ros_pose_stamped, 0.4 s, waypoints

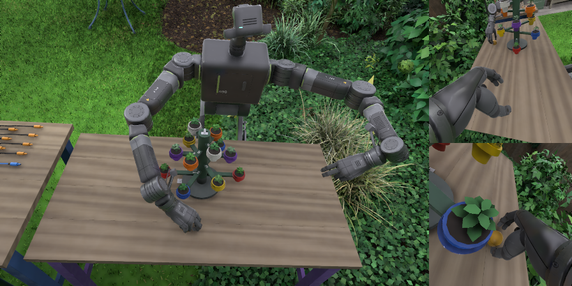R 653 -170 35, 0 0 -100, 33 94 0, 54, tips 15 13 125, 24 83 126, 6 82 125, -10 40 66, -22 39 60. L 481 383 181, -37 -17 -91, -43 90 0, 60, tips 15 -9 124, 24 -84 125, 6 -84 125, -10 -40 66, -21 -39 59. Base. Camera 1107 -133 998, -67 5 -74, 0 100 7
right_pose: {position: {x: 0.6526, y: -0.1700, z: 0.0348}, orientation: {x: -0.167, y: -0.986, z: -0.001, w: 0.001}}
right_gripper: {position: 0.0544}
right_thumb: {thumb_x: 0.0148, thumb_y: 0.0128, thumb_z: 0.1245}
right_index: {index_x: 0.0237, index_y: 0.0825, index_z: 0.1256}
right_middle: {middle_x: 0.0061, middle_y: 0.0818, middle_z: 0.1254}
right_ring: {ring_x: -0.0099, ring_y: 0.0400, ring_z: 0.0660}
right_little: {little_x: -0.0216, little_y: 0.0390, little_z: 0.0595}
left_pose: {position: {x: 0.4814, y: 0.3826, z: 0.1814}, orientation: {x: 0.216, y: -0.954, z: 0.046, w: 0.204}}
left_gripper: {position: 0.0597}
left_thumb: {thumb_x: 0.0150, thumb_y: -0.0093, thumb_z: 0.1245}
left_index: {index_x: 0.0237, index_y: -0.0838, index_z: 0.1253}
left_middle: {middle_x: 0.0062, middle_y: -0.0842, middle_z: 0.1253}
left_ring: {ring_x: -0.0099, ring_y: -0.0402, ring_z: 0.0658}
left_little: {little_x: -0.0213, little_y: -0.0387, little_z: 0.0594}
base: {forward: 0.0000, left: 0.0000, turn_left: 0.000}

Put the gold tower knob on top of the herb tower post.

right_pose: {position: {x: 0.6528, y: -0.1701, z: 0.0193}, orientation: {x: -0.168, y: -0.986, z: -0.001, w: 0.000}}
right_gripper: {position: 0.0439}
right_thumb: {thumb_x: 0.0153, thumb_y: 0.0169, thumb_z: 0.1240}
right_index: {index_x: 0.0236, index_y: 0.0777, index_z: 0.1252}
right_middle: {middle_x: 0.0060, middle_y: 0.0779, middle_z: 0.1255}
right_ring: {ring_x: -0.0098, ring_y: 0.0400, ring_z: 0.0659}
right_little: {little_x: -0.0210, little_y: 0.0390, little_z: 0.0586}
left_pose: {position: {x: 0.4814, y: 0.3825, z: 0.1815}, orientation: {x: 0.216, y: -0.954, z: 0.046, w: 0.204}}
left_gripper: {position: 0.0595}
left_index: {index_x: 0.0237, index_y: -0.0840, index_z: 0.1253}
left_middle: {middle_x: 0.0062, middle_y: -0.0837, middle_z: 0.1253}
left_little: {little_x: -0.0209, little_y: -0.0388, little_z: 0.0592}
base: {forward: -0.0001, left: -0.0001, turn_left: 0.000}
